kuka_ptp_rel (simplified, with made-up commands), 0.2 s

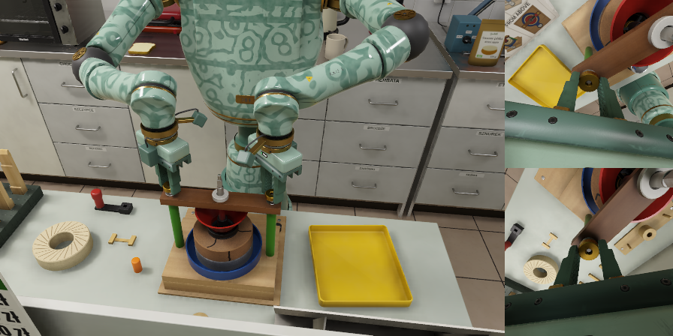R joints 65 21 -64 83 107 -126 -47, 501 -116 253, 0 0 -100, 58 82 0, 28. L joints 90 22 -102 82 117 -91 40, 502 103 254, 0 0 -100, -73 -68 0, 28. Torso joints 465. Base. Camera 1104 135 790, -78 -10 -62, -12 99 0

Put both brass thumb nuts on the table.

R: PTP_REL {A1 -2.03, A2 -0.79, A3 3.33, A4 0.35, A5 -0.45, A6 -3.33, A7 -22.76}
R: GRIP(0.3)
L: PTP_REL {A1 2.13, A2 -0.68, A3 -3.35, A4 -0.07, A5 1.32, A6 2.53, A7 22.56}
L: GRIP(0.8)
